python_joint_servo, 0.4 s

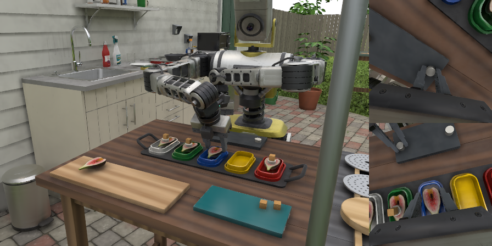R joints 86 13 -88 74 112 -102 -113, 405 -22 41, -47 3 -88, 7 100 0, 46. L joints 95 -2 -95 115 92 -83 133, 234 -74 26, 0 0 -100, 27 -96 0, 23. Torso joints 353. Base. Camera 1248 250 407, -86 -39 -31, -41 91 0
right.servo_j([1.500, 0.228, -1.535, 1.284, 1.950, -1.775, -1.971])
right.gripper.move(0.046)
left.servo_j([1.650, -0.041, -1.663, 2.006, 1.600, -1.451, 2.319])
left.gripper.move(0.023)
torso.move(0.353)
base.move(0.000, 0.000, 0.000)

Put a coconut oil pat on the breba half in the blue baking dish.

right.servo_j([1.544, 0.287, -1.483, 1.310, 1.992, -1.790, -1.858])
left.servo_j([1.701, -0.019, -1.577, 1.991, 1.684, -1.509, 2.275])
left.gripper.move(0.020)
